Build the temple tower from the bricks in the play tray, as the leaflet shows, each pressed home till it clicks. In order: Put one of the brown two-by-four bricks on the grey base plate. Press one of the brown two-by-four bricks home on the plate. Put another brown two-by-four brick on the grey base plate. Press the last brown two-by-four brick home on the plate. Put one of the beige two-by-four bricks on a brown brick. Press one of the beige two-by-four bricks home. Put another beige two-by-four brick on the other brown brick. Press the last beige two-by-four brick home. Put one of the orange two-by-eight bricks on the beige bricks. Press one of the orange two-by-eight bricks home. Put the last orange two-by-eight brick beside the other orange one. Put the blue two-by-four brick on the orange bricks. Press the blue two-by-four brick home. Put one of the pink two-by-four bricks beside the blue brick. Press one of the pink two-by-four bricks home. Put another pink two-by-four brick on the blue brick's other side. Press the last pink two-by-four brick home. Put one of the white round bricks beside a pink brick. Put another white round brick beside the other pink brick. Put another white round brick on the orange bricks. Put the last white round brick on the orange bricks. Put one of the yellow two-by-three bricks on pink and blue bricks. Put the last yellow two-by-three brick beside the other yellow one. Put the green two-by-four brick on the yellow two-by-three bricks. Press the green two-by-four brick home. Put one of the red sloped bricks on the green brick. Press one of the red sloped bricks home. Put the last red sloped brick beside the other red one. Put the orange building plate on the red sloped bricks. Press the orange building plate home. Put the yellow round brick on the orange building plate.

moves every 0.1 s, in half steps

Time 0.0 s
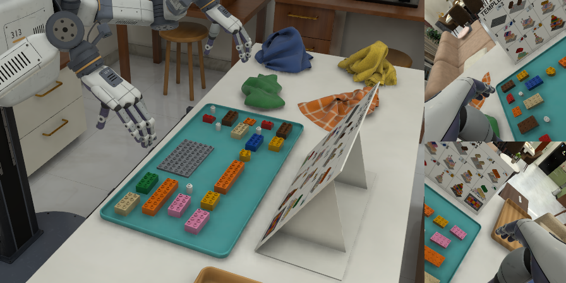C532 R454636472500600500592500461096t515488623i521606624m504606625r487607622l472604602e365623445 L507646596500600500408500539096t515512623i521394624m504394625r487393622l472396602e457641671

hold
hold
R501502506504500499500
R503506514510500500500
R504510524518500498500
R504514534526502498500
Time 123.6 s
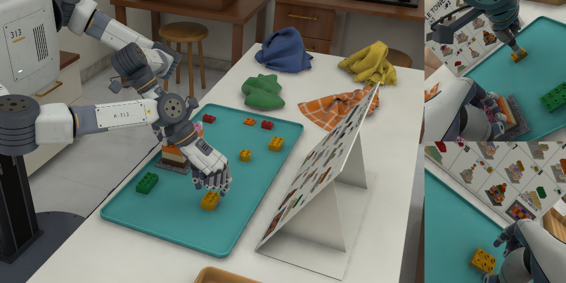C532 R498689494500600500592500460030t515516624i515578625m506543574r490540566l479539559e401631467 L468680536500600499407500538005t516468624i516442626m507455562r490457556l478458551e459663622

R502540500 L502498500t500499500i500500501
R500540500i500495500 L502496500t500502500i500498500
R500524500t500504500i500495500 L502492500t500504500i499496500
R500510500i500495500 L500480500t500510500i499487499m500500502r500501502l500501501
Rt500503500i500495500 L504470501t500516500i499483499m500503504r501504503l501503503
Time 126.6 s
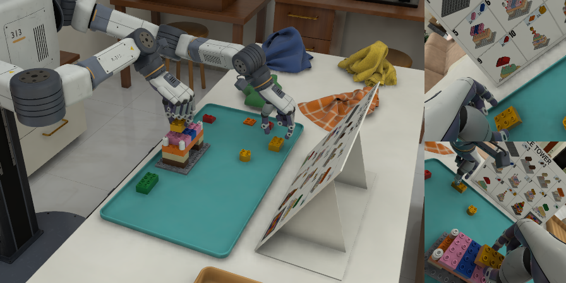C532 R477670541500600500592500462016t515525624i516566625m506545562r490543556l478542550e411621478 L545689560500600500409500541028t515482624i515424625m506456574r490460566l478461560e465650629

hold
hold
hold
R500512500500504500500 Lt500502500i500498500
R502524500500506500500
R500524500500506500500
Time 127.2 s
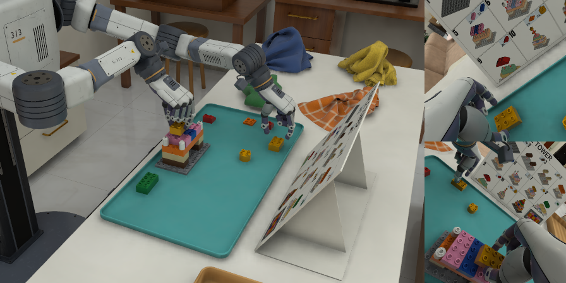C532 R477673541500600500591500459016t515525624i516566625m506545562r490543556l478542550e411623479 L545689560500600500409500541030t515484624i515422625m506456574r490460566l478461560e465650629

R500516500
R502510500t504524493i503478493
R504506499 L500500500
R502502501
R499502504
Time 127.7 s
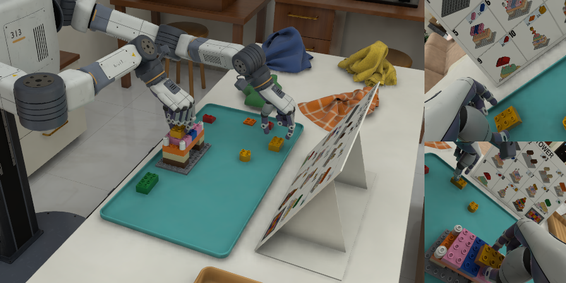C532 R477674541500600500591500458015t516525624i515566626m506545562r490543556l478542550e411624479 L545689560500600500409500541030t515484624i515422625m506456574r490460566l478461560e465650629

R497502503
R494502499
R497502495
R501502494
R505502497
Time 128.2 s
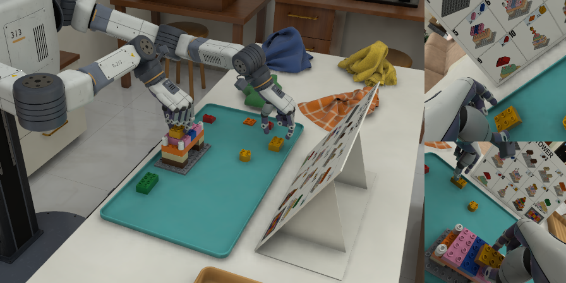C532 R476674541500600500591500459015t516526624i515566626m506545562r490543556l478542550e411624479 L545689560500600500409500541030t515484624i515422625m506456574r490460566l478461560e465650629

R506504499
R502506501t501523493
R499508502
R497512503501500504500
R497518503501500506500
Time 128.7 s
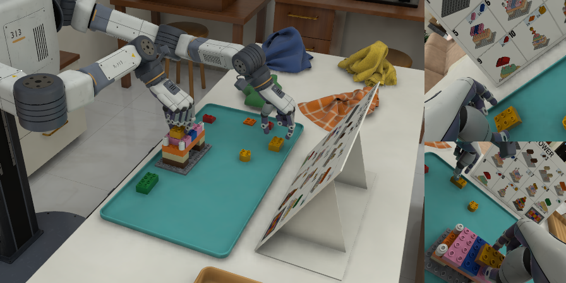C532 R477675541499600500591501458015t516526624i515566626m506545562r490543556l478542550e411625479 L545689560500600500409500541030t515484624i515422625m506456574r490460566l478461560e465650629

R497520503497500497500
R495520503495498489500
R496520501500498502500
R500522500506500519500
R500520500505500511500e503500505
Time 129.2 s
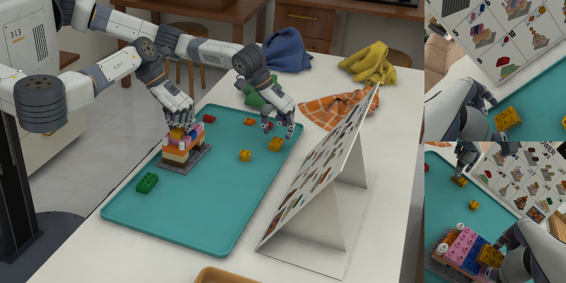C532 R477676541499600501591501458015t516527624i515567626m506545562r490543556l478542550e411626479 L544689560500600500409500541030t515484624i515422625m506456574r490460566l478461560e465650629

R495518503496500493500
R495518503496498493500
R497518503500498502500
R498518500502500508500
hold
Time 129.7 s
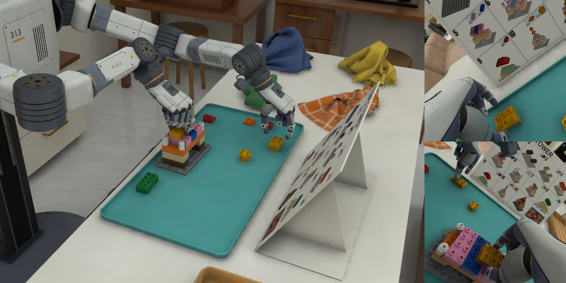C532 R477676541501600500591499458014t515527624i515567626m506545562r490543556l478542550e411625479 L544689560500600500409500541030t515484624i515422625m506456574r490460566l478461560e465650629

hold
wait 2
L504502499
hold
L503502497
hold
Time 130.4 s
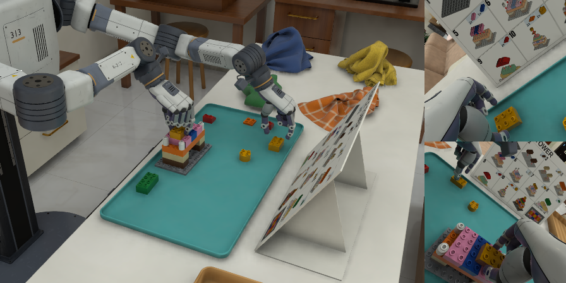C532 R477676541501600500591499458014t515527624i515567626m506545562r490543556l478542550e411625479 L545689560500600500409500542030t515484624i515422625m506456574r490460566l478461560e465650628

hold
hold
R500508500t501511498i502487497 L502504501t500495500i500505500
R500500500t500499500i500499500 L502510501
R500496500t500498500i500502500 L502524501t500495500i500505500
R500492500t500497500i500504500 L500536500t500496500i500505500
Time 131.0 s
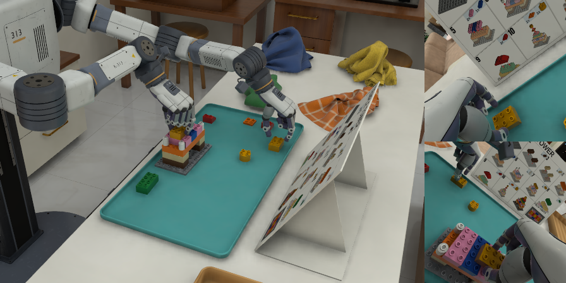C532 R477675541500600500591500458018t515524624i515569626m506545562r490543556l478542550e411624479 L545692560500600500409500541023t515479624i516427625m506456574r490460566l478461560e465651628

R500482500t500490500i500511500m500499503r500499502l500499501 L498534500t500496500i500505500
R499472496t500490500m500499506r500496504l501498505 L500524500t500496500i500505500
R486470476t499494500i500506499r500499505l500499504 Lt500496500i500505500
R473476453500498500500m500500506r500499503l501498504 L500502500t500496500i500505500
R460490427500496500500m500500506r500501505l500499504e448492434 L498488500t500496499i500504499
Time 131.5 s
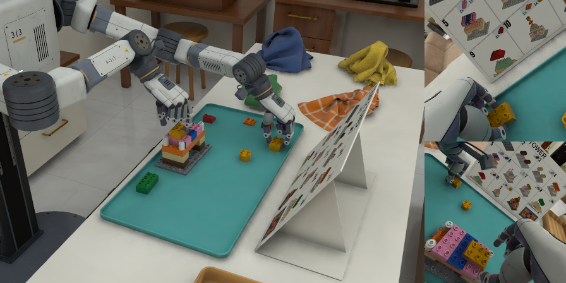C532 R473669534500600500591500459031t515515624i515579625m506544570r490541561l478539555e408622474 L545696560500600500409500542017t515476625i516432626m506456574r490460566l478461560e464653628

R453502412500496500500i500499500l501499504e430498420 L496474499t500488497i501513496m500500497r500500498l501499498
R447512406500496500500m500500503e419504418 L483456498t502479494i503520493r500500497
R445518406500496500500r500500502l500500502e412510422 L466444496500498500500t502478493i503521493m500500497l501500497
R446522408500496502500l500500501e407512429 L443438493t502477493i503522493m500500497r500500497l501500497
R449526411500496502500r500499501e408510439 L424440491m500500497r500500497
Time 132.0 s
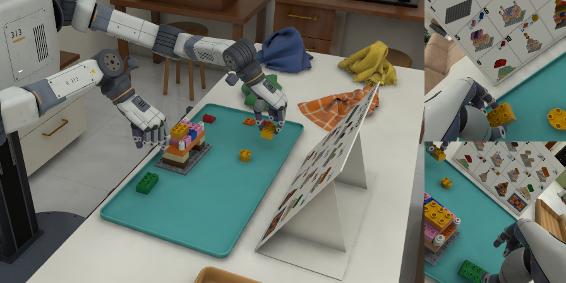C532 R460673511500600500593500463030t515516624i515578625m506544574r490541565l478539559e388623455 L536684559500600500409500541015t515474624i515433625m506456570r490460562l479461556e464651633

R458528424r500499501 L409448488m500500497r500500497l500500498
R467526440500498500500 L405456487m500500497r500500497l500500498
R479524462500498500500 L403462488e496500526
R487522478 L401466488500498502500m500500497r500499497l500499498e498498519
R494514491 L399470489
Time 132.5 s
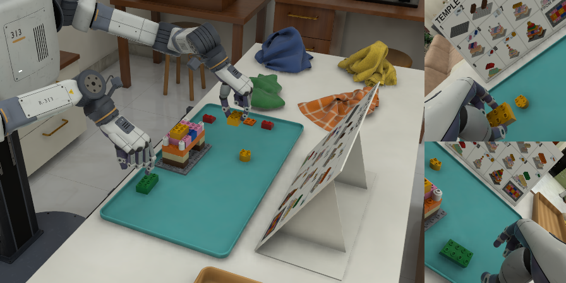C532 R453678500500600500593500464030t515516624i515578625m506544574r490540566l479539560e372626447 L514673556501600500408501540015t515474624i515434625m506456566r490460559l479460553e464652640

L398474487m500500497l500499498
L398476487
L400478486m500499498r499499499l500499499
L411486488
L428492490500500502500
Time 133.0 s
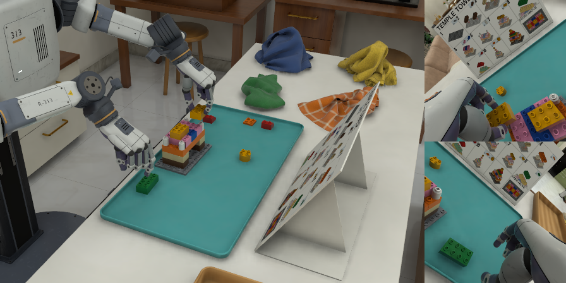C532 R453679499500600500593500464030t515516624i515578625m506544574r490540566l479539560e372626447 L488667553501600500408501540015t515474624i515434625m506455562r490458556l478459551e463654640

L449500493r500498499
L468504495
L485504497
L493502497500500502500
hold
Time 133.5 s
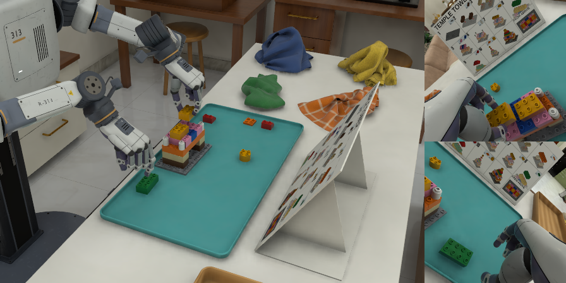C532 R453679499500600500593500464030t515516624i515578625m506544574r490540566l479539560e372626447 L482668553500600500408500539015t515474624i515434625m506455562r490457556l478458551e463655638

L500500500
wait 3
L500498500
hold
hold
L498500500
